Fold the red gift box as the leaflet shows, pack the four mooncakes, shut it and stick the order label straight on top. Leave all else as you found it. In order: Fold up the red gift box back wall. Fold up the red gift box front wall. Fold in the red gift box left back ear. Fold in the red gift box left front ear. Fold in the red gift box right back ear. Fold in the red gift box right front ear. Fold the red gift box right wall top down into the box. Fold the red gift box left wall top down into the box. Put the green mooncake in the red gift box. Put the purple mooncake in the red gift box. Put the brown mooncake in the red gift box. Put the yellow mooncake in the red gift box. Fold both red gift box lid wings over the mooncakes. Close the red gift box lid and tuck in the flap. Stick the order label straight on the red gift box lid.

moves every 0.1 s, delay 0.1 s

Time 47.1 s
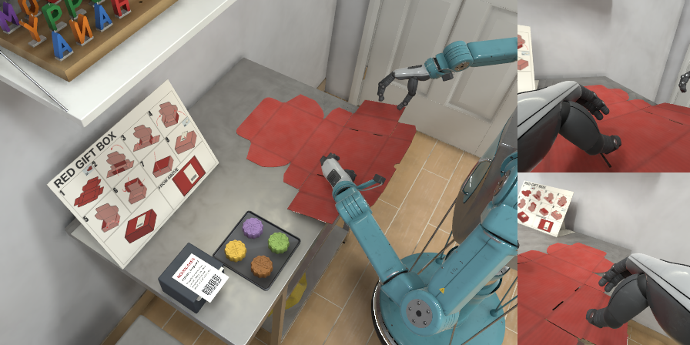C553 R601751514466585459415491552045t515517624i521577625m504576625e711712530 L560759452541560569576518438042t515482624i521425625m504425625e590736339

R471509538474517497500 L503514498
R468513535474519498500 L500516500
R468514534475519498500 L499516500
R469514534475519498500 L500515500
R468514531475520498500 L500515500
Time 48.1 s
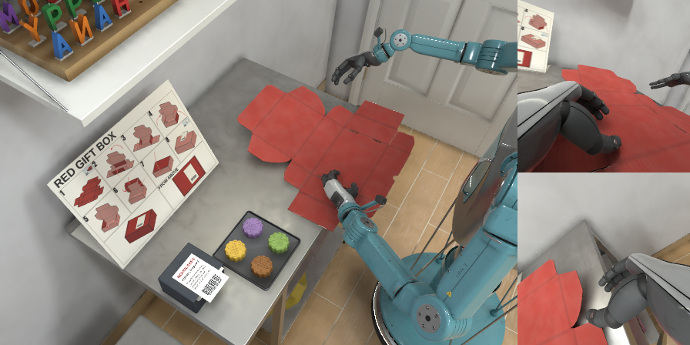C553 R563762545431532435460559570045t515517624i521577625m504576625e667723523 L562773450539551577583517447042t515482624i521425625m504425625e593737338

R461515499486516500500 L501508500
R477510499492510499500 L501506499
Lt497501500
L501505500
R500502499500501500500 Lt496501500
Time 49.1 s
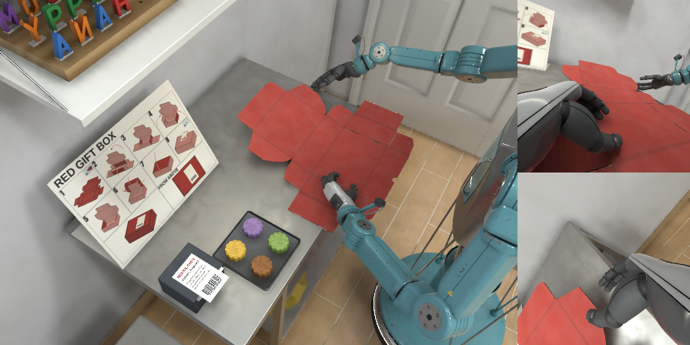C553 R550766545420522444474571566045t515517624i521577625m504576625e656722518 L562774450539550577583518447041t518481625i521425625m505425625e595738339

R486500480
R486499480 Lt492503500
R486500480500499500500
R490497480502498501500e499502498 Lt492503500
R502482479508493506500e520507507 Lt491503500m499500501
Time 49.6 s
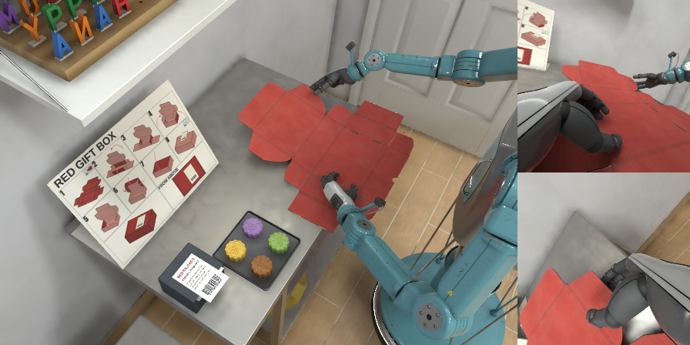C553 R543766534421522443472570565045t515517624i521577625m504576625e653723515 L562774451539550577583518447041t517481625i521425625m504425625e595738339

R516469478513487511500e537510513
R525467475516483514500e542509513 Lt491503499
R529471473518480515500i500499500 Lt490503499
R533479471518478516500 Lt490504499
R537485471518478517500
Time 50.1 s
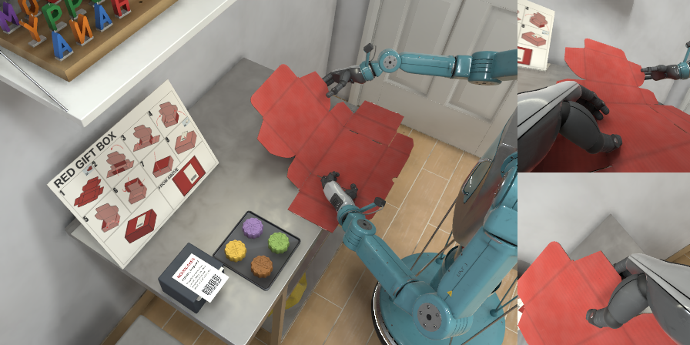C553 R554751520434523429441542569045t515517624i521577625m504576625e673727521 L562774451539550578583518447042t517481624i521425625m504425625e595738339

R540490473517481520500
R542494475517483522500 Lt489503499
R543500475516487522500
R542507476514489522500i500498500 Lm499499500
R537519479512491522500
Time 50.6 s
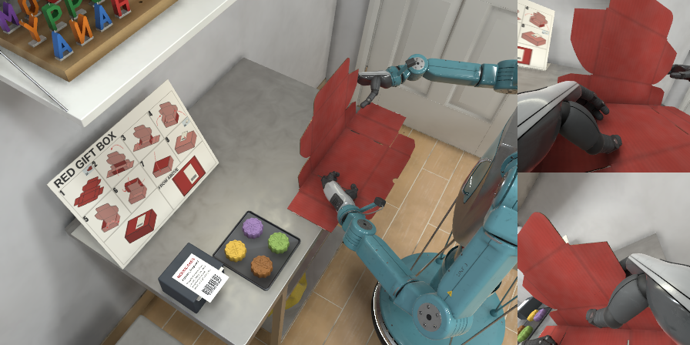C553 R577748506447527419416495554045t515517624i521577625m504577625e693736511 L562774451539550578583517447042t516481624i521425625m504425626e594738339

R530528484510493520500i500499500
R521532489508495516500i500501500 Lt489504499
R512532493506497513500i500501500
R506527496504499509500 Lt488504500
R503520498503500505500
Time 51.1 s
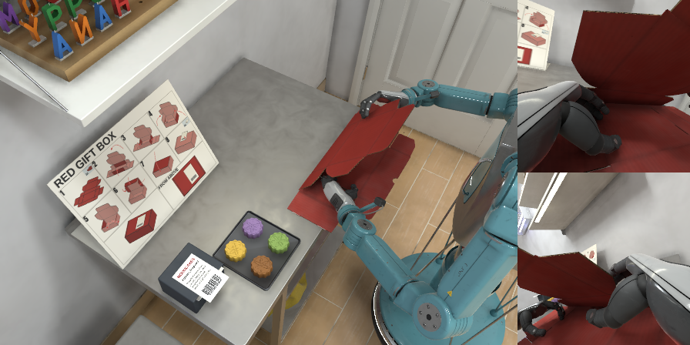C553 R589762499447523419418461542045t515517624i521577625m504577626e692745494 L562774451539550577583517447042t516482624i521425625m504425625e594738339

R501511499
Rm499498499
hold
R499503500m499497499 Lt487505499
hold
Rm498496500
Lt487506499
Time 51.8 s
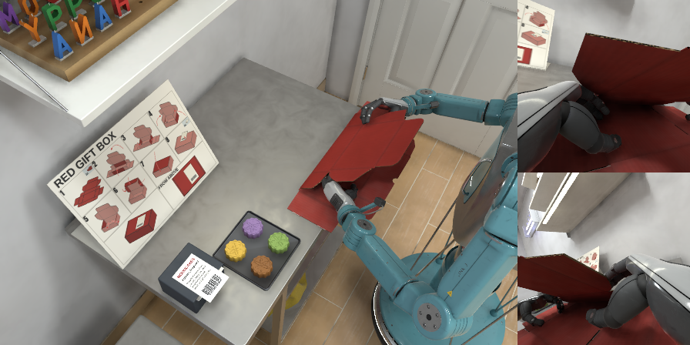C553 R590765499446523419420456541046t515517624i521577625m505579625e691745493 L562774451539549577583517447041t516481625i521425625m504424625e594738339

Rm498496500 Li500499500
Rm499496500 Lm500500499
Lt486506499
Rm499496499
Rm499496499 Lt486507498i500498500
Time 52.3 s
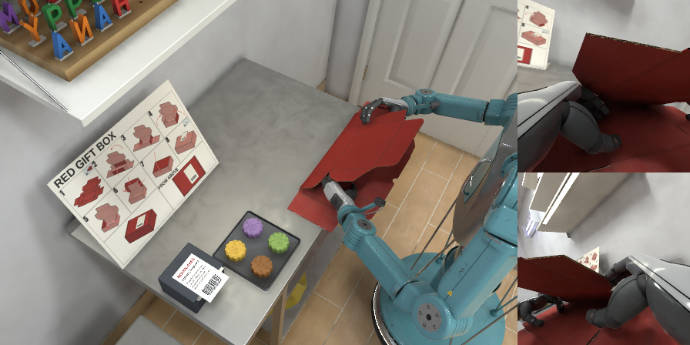C553 R590765499446523419420456541045t515517624i521577625m504577625e691745493 L562774450539549577583517447041t516481625i521425625m504424625e594738339

Lm500501501
Lt485507498
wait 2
Rm499496500
Lt484507499
hold
Rm498496499 Li501498500
hold
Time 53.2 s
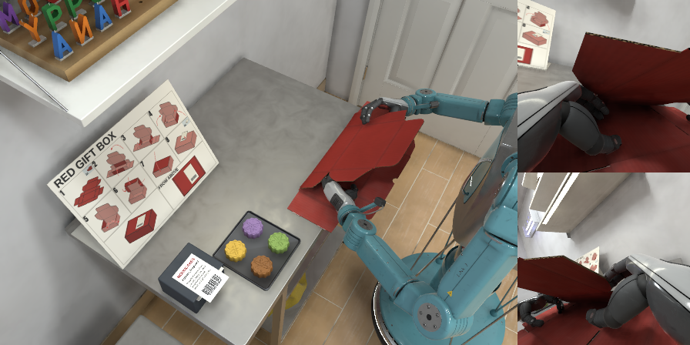C553 R590765499446523419420456541045t515517624i521577625m504577626e691745493 L562774451539549578583517447042t516481624i521425625m504425625e594738339

hold
hold
Rm499496499 Lt483507499
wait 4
Li500498500
Lt482508498
Rm500496499
Lm500499500
hold
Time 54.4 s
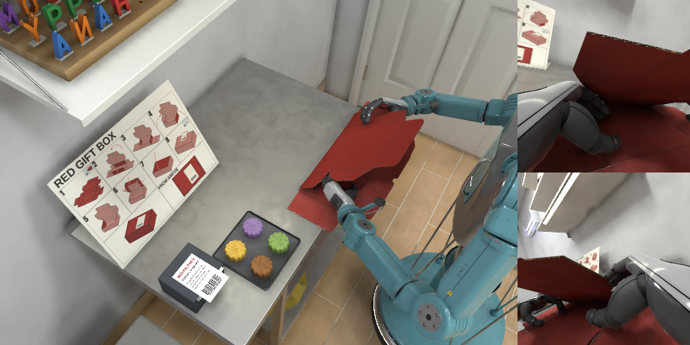C553 R589765499446523419420456541045t515517624i521577625m504577625e691745493 L562774451539549578583517447041t516481624i521425625m504425626e594738339

hold
hold
Lt483509498m500501500
hold
Rm499496500
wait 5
Lt484509499
Rm498496499
Lt484509498
Lm500500499
Li501497500
hold
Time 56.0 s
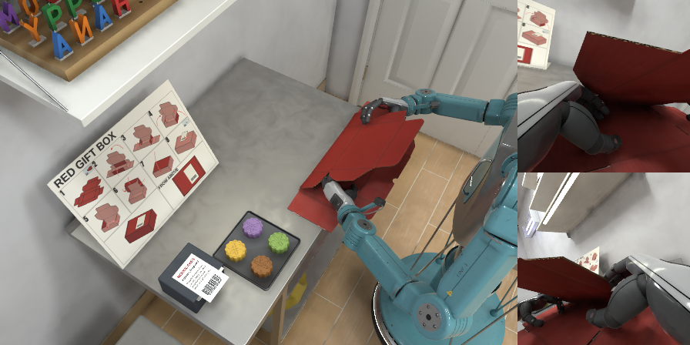C553 R589765499446523419420456541045t515517624i521577625m504577625e691745493 L562774451539549578583517447042t516481624i521425625m504425625e594738339

Rm499496499 Li501498500
Lm500500501
R499500501499500497500
R495483504496500491500 Lt485509499i500499500
R489466507493501486500
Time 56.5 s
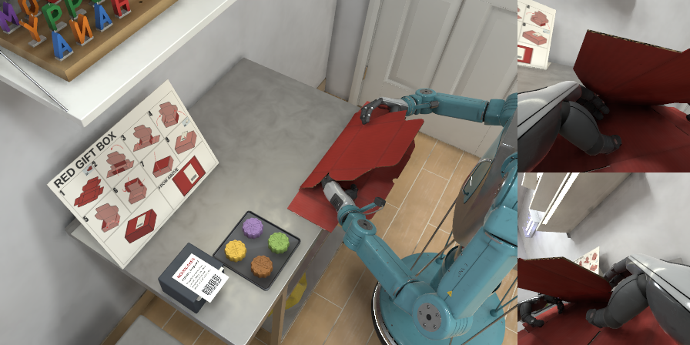C553 R589765499446523419420457541045t515517624i521577625m504577625e691745493 L562774451539549578583517447042t516482624i522424625m504425625e594738339

R480460512490504483500m500499500 Li500501500
R472466515489506481500m501502501e499477545
R464478519488508479500m501503501e485474546 Lm499498500
R461489523487509479500e474474540 Li499501500
R460498524486510480500 Lt486507499
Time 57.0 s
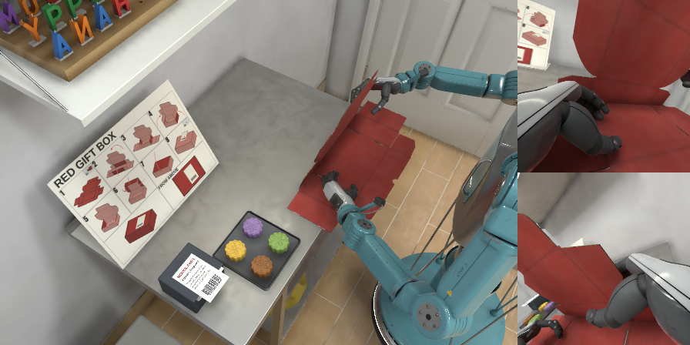C553 R578749505448526418415492552044t515517624i521577625m504575625e692736512 L562774451539549578583517447043t515483624i522424625m504426625e594738339

R466503525487510481500
R488503530492506488500 Lm500498501
R510502536497503495500 Lt486506499
R520501538499502498500
R518500534499502499500 Lt487506499
